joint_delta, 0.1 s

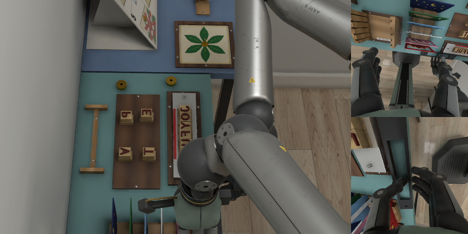R joints 96 49 -118 138 -71 -28 0, 383 -218 9, 23 -2 -97, -97 7 -23, 7, tips 0 -13 145, 23 12 147, 0 12 147, -23 12 147. L joints 131 4 -114 96 -65 39 -88, 485 -28 251, 0 0 -100, 0 -100 0, 126, tips 0 76 145, 23 -74 147, 0 -74 147, -23 -74 147. Torso joints 709. Base. Camera 597 361 1214, -9 -54 -84, -99 9 5

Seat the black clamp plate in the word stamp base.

R500500500499500500499509t500494500i500503500m500503500r500503500 B500500500
